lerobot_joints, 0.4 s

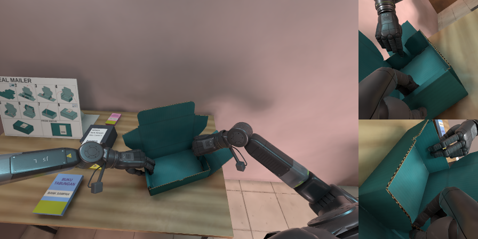R joints 7 48 -13 116 69 -61 -67, 416 -244 52, 46 -5 -88, 12 99 1, 0, tips 15 41 123, 17 52 125, 6 45 62, -10 43 56, -22 42 51. L joints 89 30 -120 96 -39 21 109, 401 -4 49, 0 -21 -98, 5 98 -21, 9, tips 16 -45 123, 23 -69 124, 6 -68 124, -11 -44 58, -22 -42 51. Torso joints 335. Base. Camera 77 -29 612, 69 -25 -68, -34 -94 0
{"right_j1.pos": 6.5, "right_j2.pos": 48.5, "right_j3.pos": -13.1, "right_j4.pos": 115.6, "right_j5.pos": 68.8, "right_j6.pos": -61.1, "right_j7.pos": -67.2, "right_grip.pos": 0, "right_thumb_x.pos": 15.0, "right_thumb_y.pos": 40.7, "right_thumb_z.pos": 123.4, "right_index_x.pos": 16.6, "right_index_y.pos": 52.0, "right_index_z.pos": 124.9, "right_middle_x.pos": 6.5, "right_middle_y.pos": 44.9, "right_middle_z.pos": 62.4, "right_ring_x.pos": -10.4, "right_ring_y.pos": 43.1, "right_ring_z.pos": 55.9, "right_little_x.pos": -22.0, "right_little_y.pos": 41.8, "right_little_z.pos": 50.6, "left_j1.pos": 88.8, "left_j2.pos": 30.0, "left_j3.pos": -120.4, "left_j4.pos": 96.2, "left_j5.pos": -39.3, "left_j6.pos": 21.4, "left_j7.pos": 108.5, "left_grip.pos": 9, "left_thumb_x.pos": 15.7, "left_thumb_y.pos": -44.8, "left_thumb_z.pos": 123.1, "left_index_x.pos": 22.8, "left_index_y.pos": -68.6, "left_index_z.pos": 124.4, "left_middle_x.pos": 5.6, "left_middle_y.pos": -68.2, "left_middle_z.pos": 124.2, "left_ring_x.pos": -10.6, "left_ring_y.pos": -44.3, "left_ring_z.pos": 58.0, "left_little_x.pos": -21.7, "left_little_y.pos": -41.9, "left_little_z.pos": 51.2, "t1.pos": 334.8, "forward.pos": 0.0, "left.pos": 0.0, "turn_left.pos": 0.0}

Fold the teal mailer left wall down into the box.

{"right_j1.pos": 6.6, "right_j2.pos": 48.3, "right_j3.pos": -13.5, "right_j4.pos": 115.1, "right_j5.pos": 68.7, "right_j6.pos": -61.3, "right_j7.pos": -67.3, "right_grip.pos": 0, "right_thumb_x.pos": 23.6, "right_thumb_y.pos": 69.7, "right_thumb_z.pos": 108.5, "right_index_x.pos": 22.5, "right_index_y.pos": 23.9, "right_index_z.pos": 108.4, "right_middle_x.pos": 6.5, "right_middle_y.pos": 44.9, "right_middle_z.pos": 62.2, "right_ring_x.pos": -10.5, "right_ring_y.pos": 43.4, "right_ring_z.pos": 55.8, "right_little_x.pos": -21.5, "right_little_y.pos": 41.7, "right_little_z.pos": 50.6, "left_j1.pos": 74.3, "left_j2.pos": 36.9, "left_j3.pos": -105.3, "left_j4.pos": 93.2, "left_j5.pos": -33.6, "left_j6.pos": 28.2, "left_j7.pos": 93.9, "left_grip.pos": 0, "left_thumb_x.pos": 17.7, "left_thumb_y.pos": -74.7, "left_thumb_z.pos": 106.9, "left_index_x.pos": 21.8, "left_index_y.pos": -58.3, "left_index_z.pos": 121.6, "left_middle_x.pos": 5.8, "left_middle_y.pos": -58.0, "left_middle_z.pos": 119.7, "left_ring_x.pos": -10.6, "left_ring_y.pos": -43.4, "left_ring_z.pos": 56.7, "left_little_x.pos": -21.6, "left_little_y.pos": -41.9, "left_little_z.pos": 50.3, "t1.pos": 334.7, "forward.pos": 0.0, "left.pos": 0.0, "turn_left.pos": 0.0}
